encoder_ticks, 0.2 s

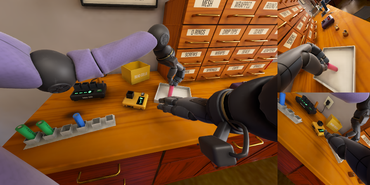R joints 80 20 -105 109 -144 51 -119, 404 37 66, 3 4 -100, 66 75 5, 26, tips 52 88 64, 26 130 85, 7 130 85. L joints 50 14 -40 74 37 -68 1, 605 109 80, 0 1 -100, -85 53 0, 0, tips 13 -33 104, 26 -46 105, 7 -46 105. Torso joints 441. Camera 218 47 286, 69 43 -58, 53 -85 0
2953,2270,850,3287,408,2632,700,26,52,88,64,26,130,85,7,130,85,2620,2211,1596,2892,2470,1270,2064,0,13,-33,104,26,-46,105,7,-46,105,441

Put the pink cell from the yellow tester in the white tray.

2953,2270,850,3287,408,2632,700,25,51,88,64,26,130,84,7,130,84,2620,2212,1596,2894,2471,1268,2064,19,17,-18,106,26,-62,106,7,-61,106,441
